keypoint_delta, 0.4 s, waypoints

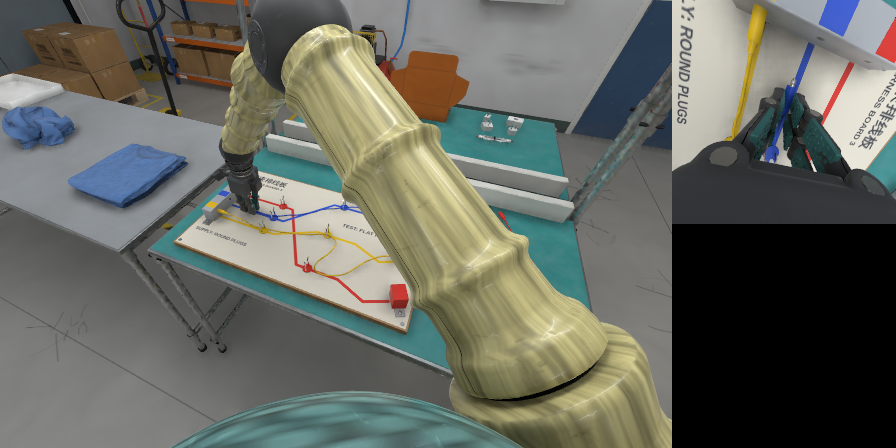R -277 629 703, -9 99 12, 34 -8 94, 10. Camera 661, 0 71 70, 100 0 0

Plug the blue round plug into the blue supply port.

R463492534517500487512505467
